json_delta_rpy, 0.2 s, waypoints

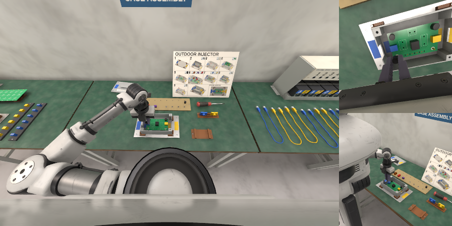R 567 130 80, 1 0 -100, -2 -100 0, 14. Base. Head 0 55. Camera 242 0 629, 57 0 -82, 0 -100 0

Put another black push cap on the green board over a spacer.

{"arm": {"position": {"x": -12.6, "y": -2.1, "z": -1.3}, "rotation": {"roll": -0.1, "pitch": 0.4, "yaw": 0.0}, "grip": 0.08}, "base": {"forward": 0.0, "left": -0.1, "turn_left": 0.0}, "head": {"pan": -0.1, "tilt": 0.0}}
